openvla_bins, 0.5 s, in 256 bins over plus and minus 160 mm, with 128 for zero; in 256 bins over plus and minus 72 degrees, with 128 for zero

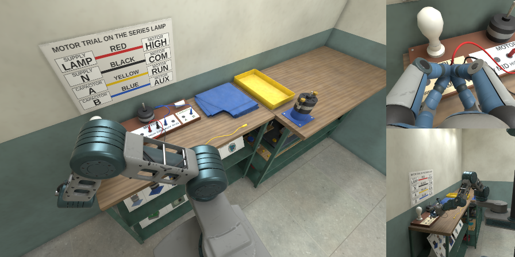R -379 67 803, -19 -31 93, 77 55 34, 2, tips 0 -9 155, 8 0 155, 0 12 157, -14 0 157. Base. Camera 749, 0 -67 -74

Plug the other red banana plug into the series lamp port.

119 122 144 144 105 113 0 128 128 128 128 128 128 128 128 128 128 128 128 128 128 128
